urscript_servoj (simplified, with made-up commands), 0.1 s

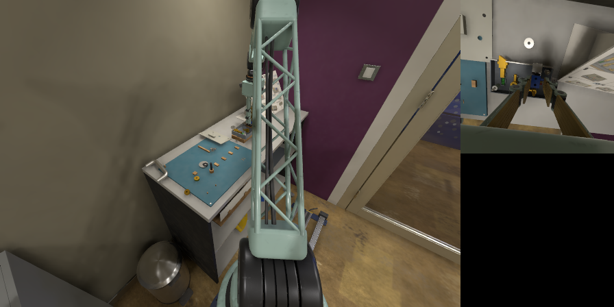R joints 56 44 79 0 57 -55, 533 -750 80, 0 0 -100, -2 -100 0, 35. Torso joints 46. Head -53 39. Camera 31 142 618, 46 -62 -63, -80 -60 0
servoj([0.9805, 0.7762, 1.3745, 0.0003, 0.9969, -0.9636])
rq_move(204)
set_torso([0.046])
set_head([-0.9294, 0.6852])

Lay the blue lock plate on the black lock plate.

servoj([0.9797, 0.7786, 1.3809, -0.0016, 0.9859, -0.9638])
rq_move(212)
set_head([-0.9276, 0.6834])
